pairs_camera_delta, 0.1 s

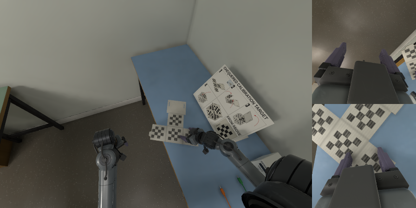R 198 191 848, -37 4 93, 77 -55 33, 72. L -208 247 712, 0 51 86, 80 -51 31, 94. Base. Camera 845, 0 -52 -86

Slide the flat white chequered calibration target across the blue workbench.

R: position x=+8 y=+29 z=-6 rotation rx=-1.0 ry=-1.3 rz=-3.6 grip=+1 | L: position x=+0 y=+3 z=-1 rotation rx=-0.1 ry=+0.0 rz=+0.0 | base forward=+0 left=+0 turn_left=+0.0
